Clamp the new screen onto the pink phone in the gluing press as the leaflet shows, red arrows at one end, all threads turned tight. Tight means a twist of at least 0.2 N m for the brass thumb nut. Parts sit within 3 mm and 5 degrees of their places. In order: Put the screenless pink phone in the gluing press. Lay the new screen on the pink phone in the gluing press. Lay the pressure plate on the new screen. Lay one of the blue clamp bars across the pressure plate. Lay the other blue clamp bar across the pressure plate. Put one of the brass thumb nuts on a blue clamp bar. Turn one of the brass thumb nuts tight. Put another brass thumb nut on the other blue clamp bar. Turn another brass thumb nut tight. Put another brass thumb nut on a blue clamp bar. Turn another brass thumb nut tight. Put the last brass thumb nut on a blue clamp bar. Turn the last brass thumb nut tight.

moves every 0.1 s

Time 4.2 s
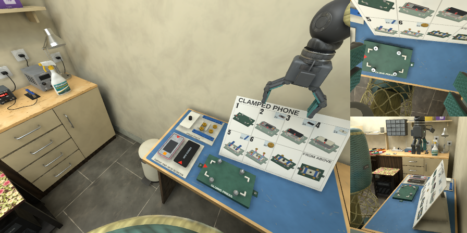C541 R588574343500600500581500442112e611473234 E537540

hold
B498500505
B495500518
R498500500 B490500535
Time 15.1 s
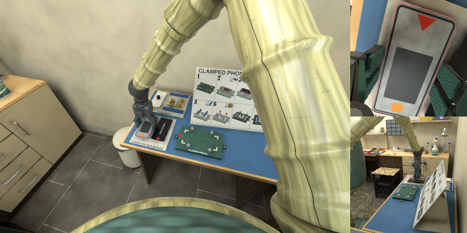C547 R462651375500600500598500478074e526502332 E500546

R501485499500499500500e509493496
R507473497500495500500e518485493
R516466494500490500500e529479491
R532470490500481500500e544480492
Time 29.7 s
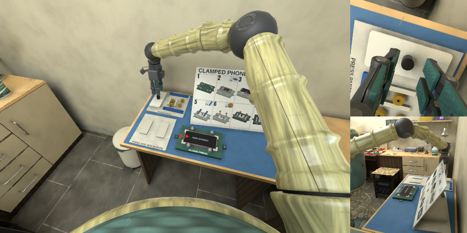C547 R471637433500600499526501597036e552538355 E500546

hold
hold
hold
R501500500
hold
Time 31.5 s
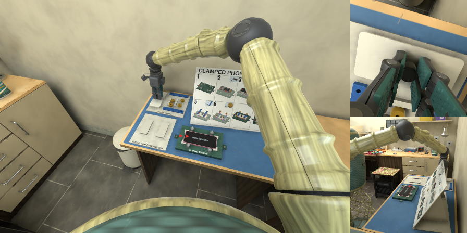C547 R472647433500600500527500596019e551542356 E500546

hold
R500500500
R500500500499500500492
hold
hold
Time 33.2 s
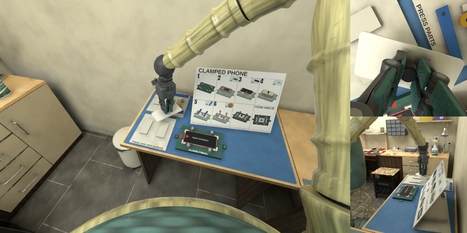C547 R490632384499600501586500551018e567499334 E500546

R535499446498529499500
R541499450499530500500
R548499457499529500500
R553500464499528500500
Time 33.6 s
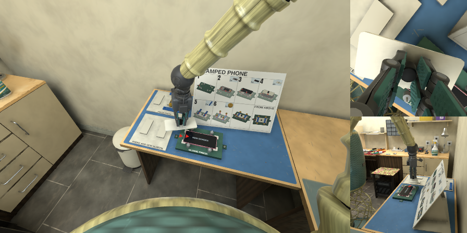C547 R509632364499600501600501510018e570483319 E500546

R554502470499527499500e514479473
R551506475499524499500
R539513481499518499500
R527520487500513499500
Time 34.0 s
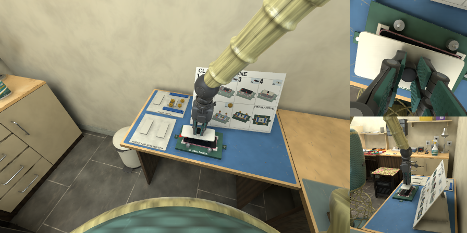C547 R528636355499600500598501478018e574477310 E500546

R513520495500507499500
R503515499
R500508500
hold
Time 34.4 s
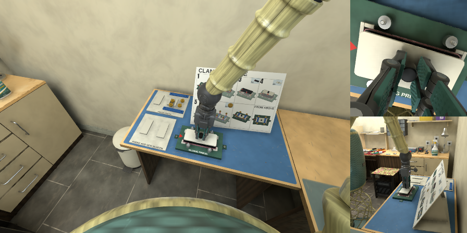C547 R531642354500600500597500474018e570478313 E500546

hold
hold
hold
R500500500500499500500
R500501500
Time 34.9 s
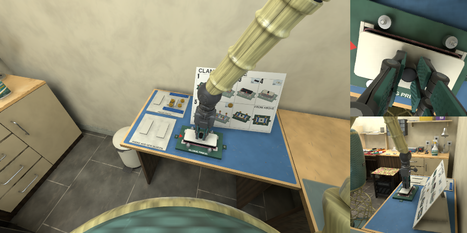C547 R531642354500600500597500475018e570478313 E500546

R500503500
R500504500
R500504500
R500503500
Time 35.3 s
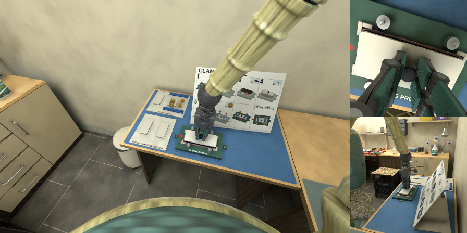C547 R531644354500600500597500475018e569479314 E500546

R500503500
R500503500
R500502499
R499501499500500500518
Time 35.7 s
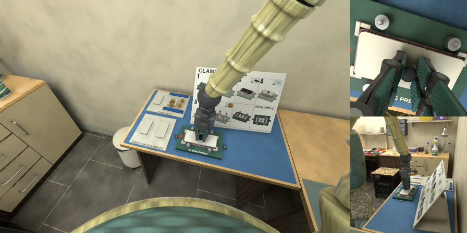C547 R531645354500600500597500475018e568480315 E500546

hold
hold
hold
hold
hold
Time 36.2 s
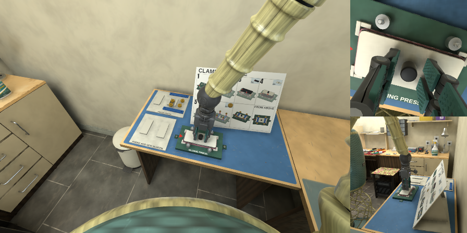C547 R531645354500600500597500475036e568480315 E500546

R500489500
R498480502500502500493e514491487
R488477511500512500500e503492490
R477481523500523500500e482496497
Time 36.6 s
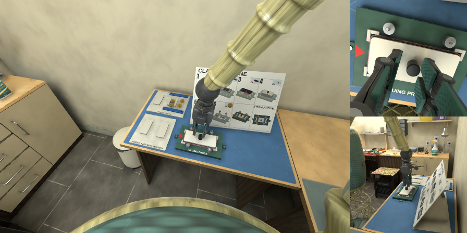C547 R527637357500600500593500463029e570477312 E500546

R465489535500534500500e462501505
R459496542500541499500e450507512
R459499546500545500500
R463500550501546500500
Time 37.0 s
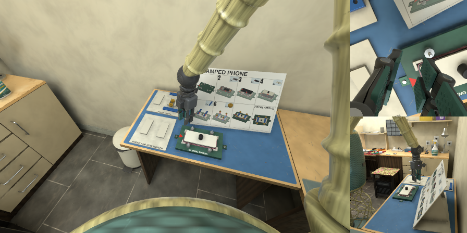C547 R510635375500600500554500416029e551480315 E500546

R471501554501546500500
R477501557501546500500e458522516
R485504557501544500500e465526519
R491508552501539500500
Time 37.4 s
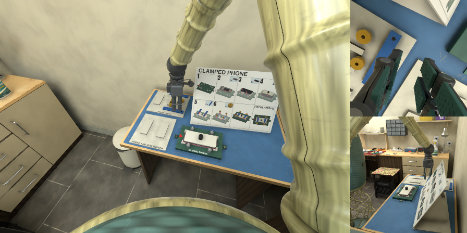C547 R501636399501600499491499400029e531489322 E500546

R494515538501527500500
R497519522501515500500
R501513509501507500500
R502505502
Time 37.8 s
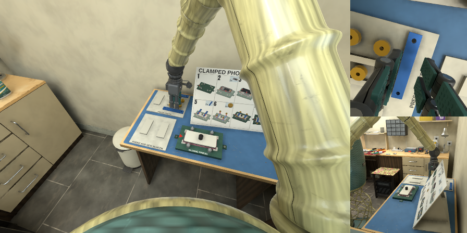C547 R500642407500600499470499405029e524498328 E500546

hold
hold
R500509500
R500518500
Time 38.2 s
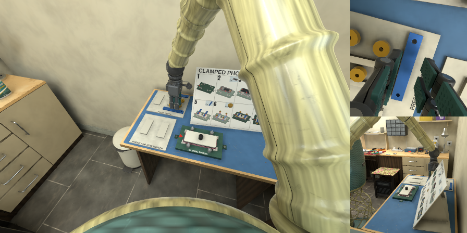C547 R499645407500600500470500405029e524499329 E500546

R500521500
R500517500
R500511500
R500507500
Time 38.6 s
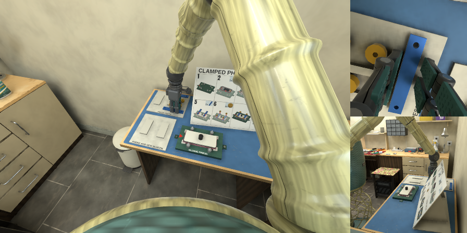C547 R499652407500600500470500405029e523504332 E500546

hold
R500501500501500500485
hold
R500499499500500500500
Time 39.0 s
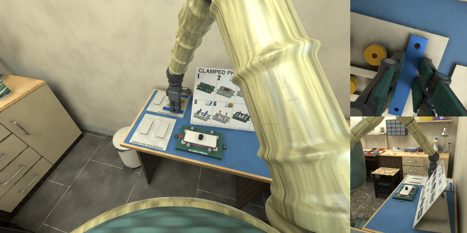C547 R500652407500600500470500405022e522504332 E500546

hold
hold
hold
R500500500500500500490
R500498500
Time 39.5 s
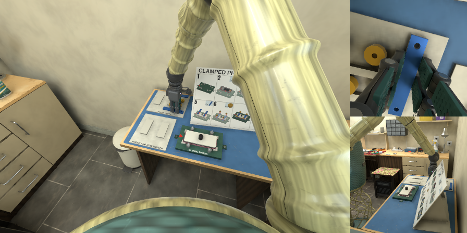C547 R500652407500600500470500405021e522504332 E500546

R500489500
R499479499500499500500e506487492
R499469494500495500500
R500464487500489500500
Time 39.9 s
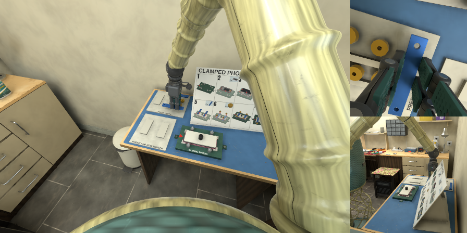C547 R499642406500600501475501403021e524499328 E500546

R499470471500476500500
R499481456499463500500
R504491450499456500500e535476484
R510497450499453500500e542480488
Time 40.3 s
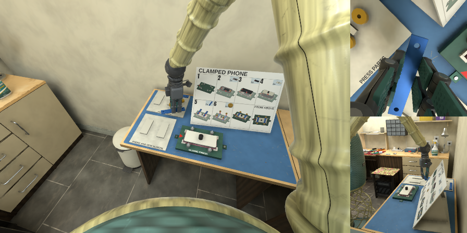C547 R502635385500600501539501408021e539484318 E500546

R519500452499453500500e546484491
R526500454499453500500
R530501457499454500500
R532504460499457500500
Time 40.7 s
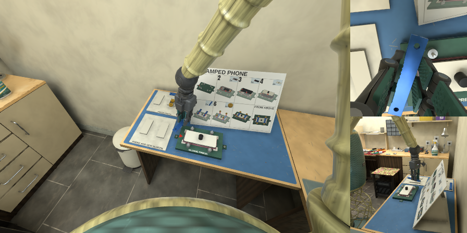C547 R512635368500600501584501446021e554480315 E500546

R526509469499465500500
R519514477499475500500e526505504
R509514488499487500500
R503511496
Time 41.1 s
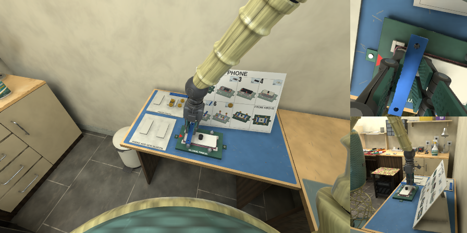C547 R519641360499600500597501475021e565480316 E500546

R500506500
R499502500500500499500
hold
R500499500
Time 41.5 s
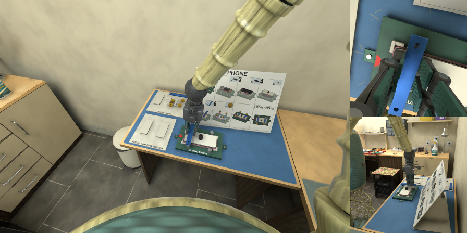C547 R519642360500600500597500475021e564481317 E500546

hold
R500501500
R500502500
R500503500
R500504500
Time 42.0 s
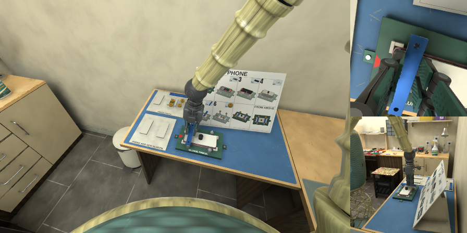C547 R519642360500600500597500475021e563482317 E500546

R500504500
R500504500
R500504500
R500504500
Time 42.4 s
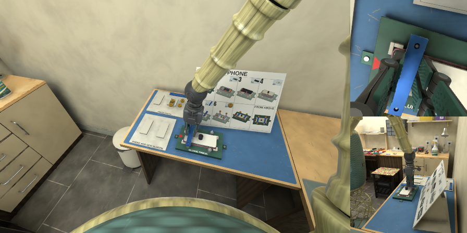C547 R519644360500600500597500475021e562483318 E500546

R500504500
R500504500
hold
R499501500500500500511
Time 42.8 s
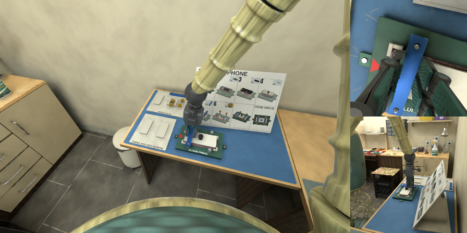C547 R520646360500600500597500475021e561483319 E500546

hold
hold
hold
hold
hold
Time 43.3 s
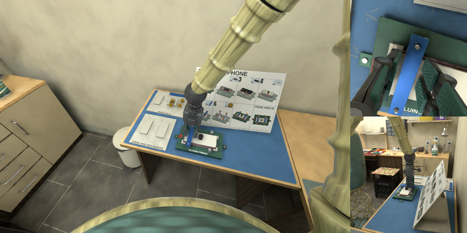C547 R519646360500600500597500475033e561484320 E500546

R500487500
R499475502500501500500
R492473513500508500500e509492490
R484481527500516500500e496500500
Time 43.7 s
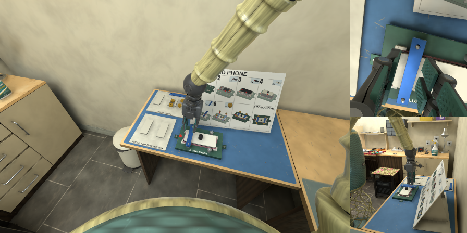C547 R517637365500600501594500467033e564480316 E500546

R476490542500523500500e480507509
R471496550500528500500e469513516
R472499554500531500500e466517519
R477500556501532500500e466520520
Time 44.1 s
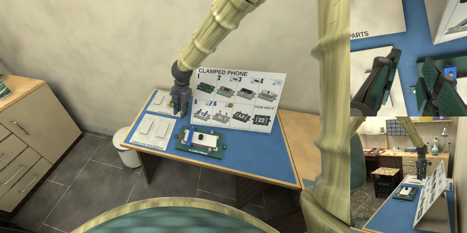C547 R505635386500600500572500431033e553485322 E500546

R484501558501532500500e470522520
R489501560501533500500e473525520
R496501562501533500500
R501500562501532500500
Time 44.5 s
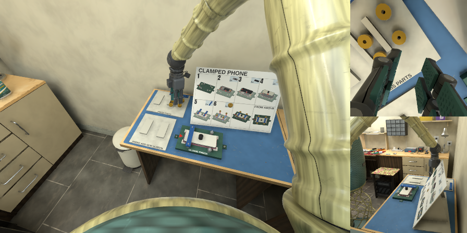C547 R501635412500600499531499405033e541496330 E500546

R506500561501531500500
R508502560501530500500e486534523
R509505557501529499500e489538524
R509510551501526499500
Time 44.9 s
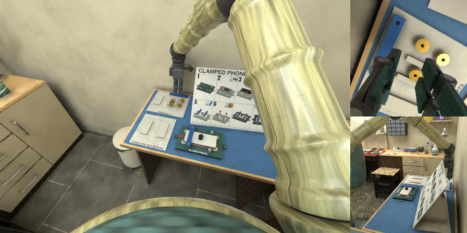C547 R504636437500600499488499401033e534511340 E500546

R507516537502518500500
R504519522502511500500
R503513509
hold
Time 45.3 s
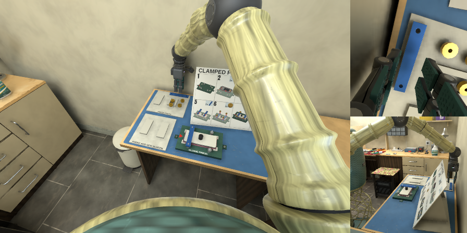C547 R505642445500600500474500404033e532523346 E500546

hold
hold
hold
hold
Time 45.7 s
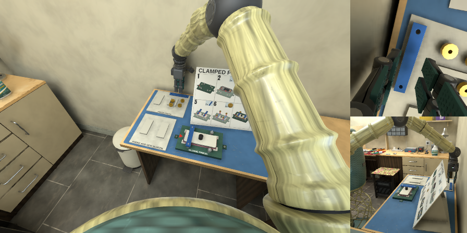C547 R505642445500600500474500403033e532523346 E500546

R500510500
R500519500
R500522500
R500516500
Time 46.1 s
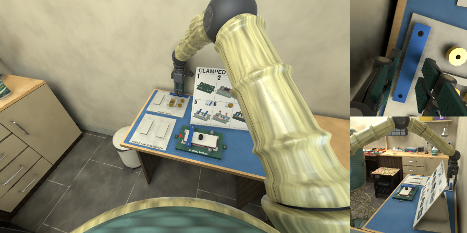C547 R505650445500600500474500403033e532526347 E500546

R500511499
R499507499
hold
R500501500500500500482
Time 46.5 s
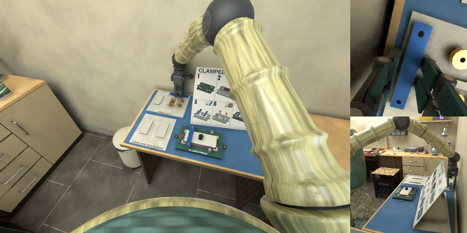C547 R505652445500600500474500403033e531528348 E500546

hold
hold
hold
hold
hold
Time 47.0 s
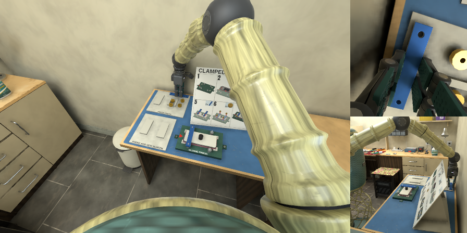C547 R505652445500600500474500403022e531528348 E500546

R499490499500500500490
R499478498
R497467493500498500500
R493464485500494500500e503470485
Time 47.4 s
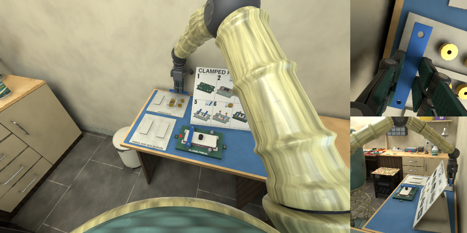C547 R504642443500600501476501403021e531523346 E500546

R486470470500489500500e502463480
R480480455499484500500e499461476
R476490447499481500500e496463475
R475496445499480500500e496468477
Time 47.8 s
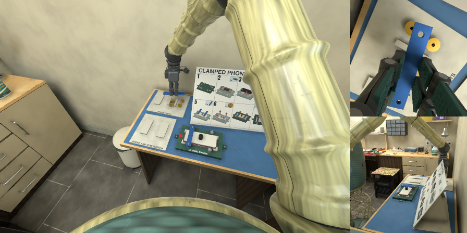C547 R496635424500600501500501400021e531506336 E500546

R476499444499479500500e497471478
R477500442499478500500e498474478
R484500441499477500500e503475479
R493500440499476500500e510475480
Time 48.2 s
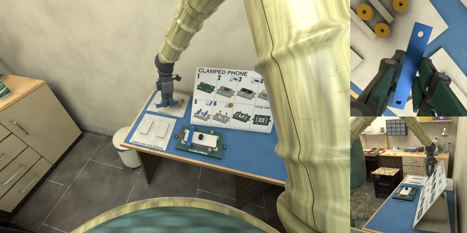C547 R488635399501600501533501406021e530494326 E500546

R508499442499474500500e521475481
R522500445499474500500
R535500451499475501500
R544500459499476500500
